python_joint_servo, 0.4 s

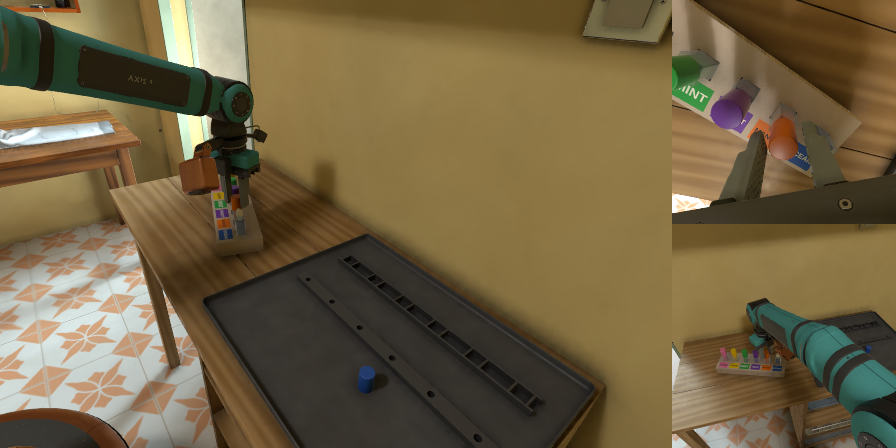R joints -10 3 106 0 71 167, 666 109 868, 0 0 -100, 40 -92 0, 34. Camera 289 -605 1278, 60 61 -51, 73 -68 5
arm.servo_j([-0.179, 0.058, 1.846, -0.003, 1.236, 2.913])
arm.gripper.move(0.034)

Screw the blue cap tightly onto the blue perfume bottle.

arm.servo_j([-0.167, 0.041, 1.793, -0.003, 1.307, 2.838])
arm.gripper.move(0.038)
